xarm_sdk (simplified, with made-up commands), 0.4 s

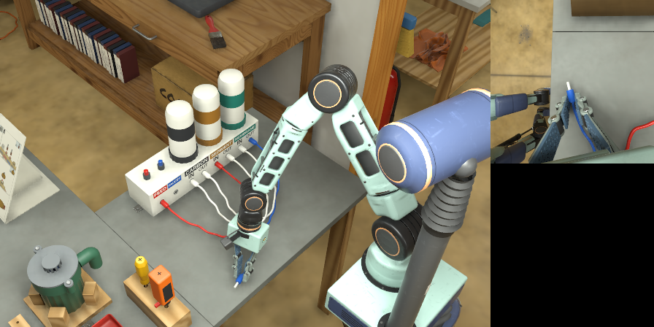R 356 195 23, -6 20 -98, 96 29 0, 14. Base. Camera -287 819 1422, 49 -48 -73, -71 -71 0
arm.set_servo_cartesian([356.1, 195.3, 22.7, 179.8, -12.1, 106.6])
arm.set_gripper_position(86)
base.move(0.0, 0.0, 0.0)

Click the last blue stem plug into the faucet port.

arm.set_servo_cartesian([361.5, 194.5, 52.2, 179.7, -12.0, 97.8])
arm.set_gripper_position(0)
base.move(0.1, 0.0, 0.0)
